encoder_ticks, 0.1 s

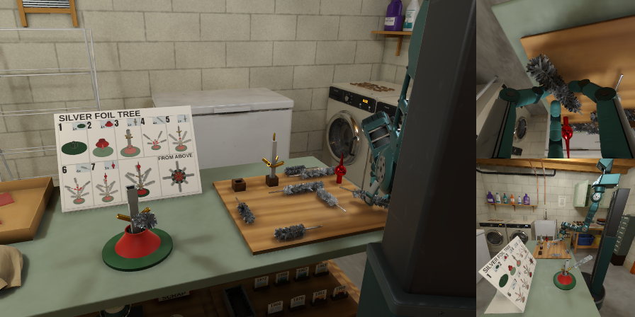R joints 5 4 95 -34 -91 -75, 459 -80 54, 32 6 -94, 27 95 15, 30, tips 0 -19 149, 28 16 153, -16 9 149. Torso joints 776. Base. Camera -461 260 526, 93 8 -37, 8 -100 1
2101,2098,3134,1662,1010,1197,30,0,-19,149,28,16,153,-16,9,149,776,0,0,2048

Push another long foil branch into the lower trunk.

2102,2102,3169,1661,977,1174,15,1,-8,143,-6,-3,133,4,5,139,776,0,0,2048
